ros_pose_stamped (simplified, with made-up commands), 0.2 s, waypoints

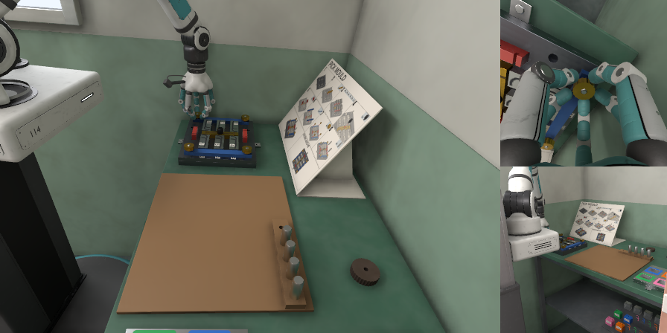R 362 434 58, 0 0 -100, 33 95 0, 32, tips 0 -24 146, 23 -8 145, 14 19 145, -14 20 145, -23 -7 145. Base. Camera 601 -517 502, -3 83 -56, 99 9 8
pose: {position: {x: 0.3625, y: 0.4343, z: 0.0577}, orientation: {x: -0.165, y: -0.986, z: 0.001, w: 0.001}}
gripper: {position: 0.0316}
thumb: {thumb_x: 0.0000, thumb_y: -0.0238, thumb_z: 0.1459}
index: {index_x: 0.0229, index_y: -0.0077, index_z: 0.1453}
middle: {middle_x: 0.0136, middle_y: 0.0193, middle_z: 0.1450}
ring: {ring_x: -0.0139, ring_y: 0.0196, ring_z: 0.1451}
little: {little_x: -0.0234, little_y: -0.0071, little_z: 0.1453}
base: {forward: 0.0000, left: 0.0000, turn_left: 0.000}

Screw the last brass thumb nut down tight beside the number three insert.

pose: {position: {x: 0.3620, y: 0.4338, z: 0.0578}, orientation: {x: 0.061, y: -0.998, z: 0.002, w: 0.001}}
gripper: {position: 0.0349}
thumb: {thumb_x: 0.0000, thumb_y: -0.0253, thumb_z: 0.1458}
index: {index_x: 0.0243, index_y: -0.0078, index_z: 0.1463}
middle: {middle_x: 0.0151, middle_y: 0.0208, middle_z: 0.1460}
ring: {ring_x: -0.0148, ring_y: 0.0204, ring_z: 0.1461}
little: {little_x: -0.0242, little_y: -0.0075, little_z: 0.1459}
base: {forward: -0.0002, left: 0.0001, turn_left: 0.000}
